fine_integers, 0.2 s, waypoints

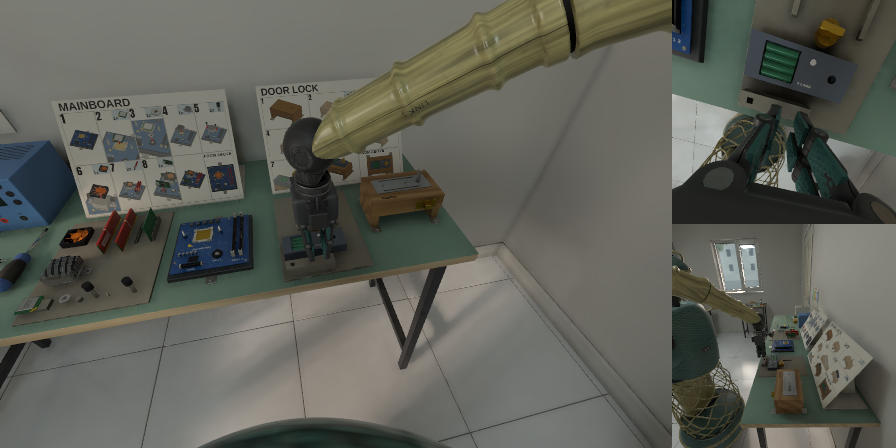R 548 121 885, 0 -1 -100, 38 -93 1, 19. Camera 132 14 1343, 73 12 -68, 16 -99 0
54814,12080,88466,30774,6027,-42,1904

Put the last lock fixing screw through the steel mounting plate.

53798,12806,87851,30839,6042,-94,1904
